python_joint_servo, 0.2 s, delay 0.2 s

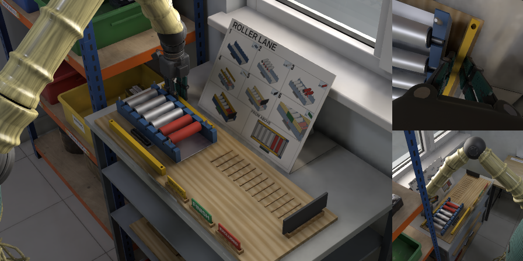R joints 131 8 11 97 -23 -37 -54, 784 -190 40, 0 0 -100, 96 -28 0, 22. Torso joints 598. Camera -384 -1183 1128, 61 48 -63, 59 -81 -5
arm.servo_j([2.282, 0.138, 0.194, 1.697, -0.396, -0.640, -0.938])
arm.gripper.move(0.022)
torso.move(0.598)

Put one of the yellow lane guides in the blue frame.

arm.servo_j([2.304, 0.192, 0.157, 1.732, -0.422, -0.626, -0.975])
